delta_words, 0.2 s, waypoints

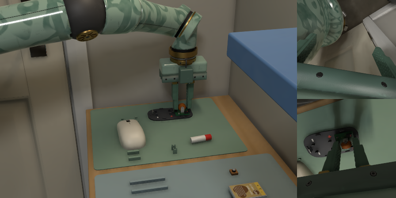R 76 444 833, 0 100 0, 99 0 13, 24. L -924 729 602, 2 100 7, -81 -2 59, 110. Camera 1256, -1 46 89, 100 2 0

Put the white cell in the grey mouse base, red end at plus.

R left 1 up 2 near 1 tipaway 0 L right 0
